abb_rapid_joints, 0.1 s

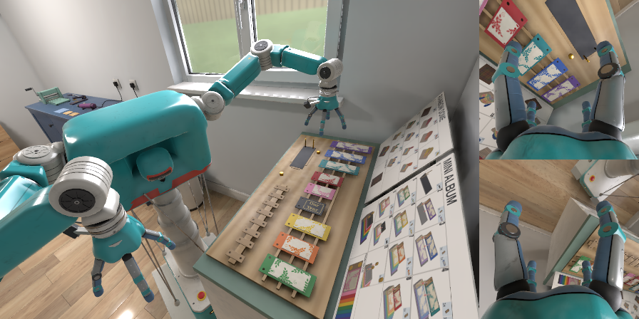R joints 79 43 -44 99 -91 115 161, 456 -162 210, -1 -1 -100, 0 100 -1, 126, tips 0 -73 123, 72 0 123, 0 72 123, -72 0 123. L joints 44 118 -54 94 115 -79 19, 320 631 174, -1 0 -100, -90 -44 1, 126, tips 0 73 123, 73 0 123, 0 -73 123, -73 0 123. Torso joints 366. Base. Camera 814 -109 611, -70 44 -56, 60 79 -13
T_ROB_R: MoveAbsJ [79.5,42.7,-44.3,99.3,-90.7,115.2,160.7], vmax, fine, tool0;
T_ROB_R: g_MoveTo 126.1;
T_ROB_R: Set_thumb [0.0,-72.6,123.2];
T_ROB_R: Set_index [72.4,0.0,123.3];
T_ROB_R: Set_middle [0.0,72.4,123.3];
T_ROB_R: Set_ring [-72.4,0.0,123.3];
T_ROB_L: MoveAbsJ [43.7,117.7,-54.0,94.2,114.6,-78.6,18.7], vmax, fine, tool0;
T_ROB_L: g_MoveTo 126.1;
T_ROB_L: Set_thumb [0.0,72.7,123.1];
T_ROB_L: Set_index [72.8,0.0,123.1];
T_ROB_L: Set_middle [0.0,-72.8,123.1];
T_ROB_L: Set_ring [-72.8,0.0,123.1];
Set_torso [366.3];
Set_base [0.0,0.0,0.0];

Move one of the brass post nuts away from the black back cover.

T_ROB_R: MoveAbsJ [82.7,43.7,-45.0,98.5,-88.2,115.3,161.1], vmax, fine, tool0;
T_ROB_L: MoveAbsJ [43.5,118.5,-53.6,94.2,115.3,-78.5,18.2], vmax, fine, tool0;
Set_torso [349.0];
Set_base [-0.1,0.0,0.0];
